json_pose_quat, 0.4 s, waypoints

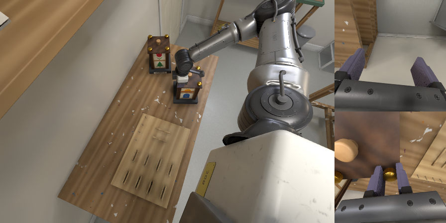R 319 -461 219, 0 0 -100, -53 85 0, 25. L 279 518 287, 0 0 -100, 0 100 0, 94. Base. Head -62 68. Camera 186 -50 856, 17 -33 -93, -89 -46 0
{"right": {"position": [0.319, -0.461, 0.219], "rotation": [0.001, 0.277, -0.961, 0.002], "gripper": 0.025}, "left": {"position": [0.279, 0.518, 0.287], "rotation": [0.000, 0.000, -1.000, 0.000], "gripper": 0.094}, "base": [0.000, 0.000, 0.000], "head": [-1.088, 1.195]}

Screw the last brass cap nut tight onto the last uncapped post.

{"right": {"position": [0.319, -0.461, 0.218], "rotation": [0.001, -0.164, -0.986, 0.001], "gripper": 0.000}}
